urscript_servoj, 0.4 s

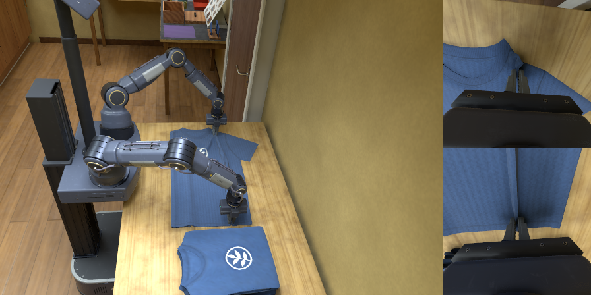R joints 18 61 8 73 -37 47 -78, 568 -300 15, 0 0 -100, 100 0 0, 6. L joints 19 61 8 73 -37 47 -80, 566 311 14, 0 0 -100, 100 0 0, 4. Torso joints 580. Base. Camera 309 -1176 1206, 15 74 -65, 99 -13 9
servoj([0.3155, 1.0682, 0.1319, 1.2754, -0.6472, 0.8136, -1.3689]) # right
rq_move(241) # right
servoj([0.3348, 1.0634, 0.1323, 1.2708, -0.6446, 0.8156, -1.3933]) # left
rq_move(245) # left
set_torso([0.580])
set_base([0.000, 0.000, 0.0000])

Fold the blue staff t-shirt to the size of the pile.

servoj([0.3165, 1.0330, 0.1303, 1.3201, -0.6472, 0.8095, -1.3629]) # right
rq_move(238) # right
servoj([0.3362, 1.0285, 0.1310, 1.3145, -0.6441, 0.8141, -1.3878]) # left
rq_move(241) # left
set_base([0.000, 0.000, 0.0001])
